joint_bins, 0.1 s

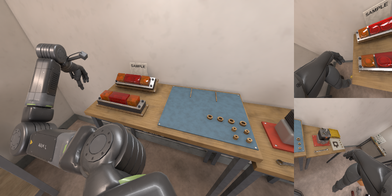R joints 122 26 -70 102 -96 107 -106, 431 -57 338, 0 0 -100, 100 0 0, 96, tips 15 -12 123, 21 106 124, 4 106 125, -13 107 122, -28 104 102. L joints 115 144 -61 94 62 -94 13, -75 747 177, 0 0 -100, -22 -98 0, 60, tips 15 -9 124, 24 -84 125, 6 -84 125, -10 -40 66, -22 -39 59. Torso joints 248. Base. Head 69 36. Camera 61 84 485, 25 76 -60, 93 -36 -7

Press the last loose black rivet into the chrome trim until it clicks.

128 128 128 128 128 128 128 255 128 128 128 128 128 128 128 128 128 128 128 128 128 128 128 128 128 128 128 128 128 128 161 128 128 128 128 128 128 128 128 128 128 128 128 128 128 128 128 128 128 128 128 128
